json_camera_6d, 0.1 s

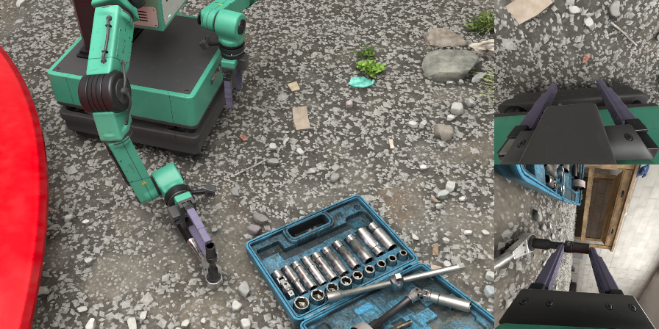R -90 185 1276, 46 65 -60, 0 -68 -73, 50. L -37 -203 1641, 2 72 70, -29 67 -68, 80. Camera 1132, -2 -72 -70
{"right": {"position": [-0.090, 0.185, 1.276], "rotation": [0.887, -0.338, 0.316, 0.001, -0.682, -0.731], "gripper": 0.050}, "left": {"position": [-0.037, -0.203, 1.641], "rotation": [0.956, 0.189, -0.224, -0.292, 0.672, -0.680], "gripper": 0.080}}

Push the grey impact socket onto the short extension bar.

{"right": {"position": [-0.090, 0.191, 1.283], "rotation": [0.887, -0.337, 0.317, 0.012, -0.669, -0.743], "gripper": 0.039}, "left": {"position": [-0.037, -0.203, 1.641], "rotation": [0.956, 0.188, -0.225, -0.292, 0.672, -0.681], "gripper": 0.080}}
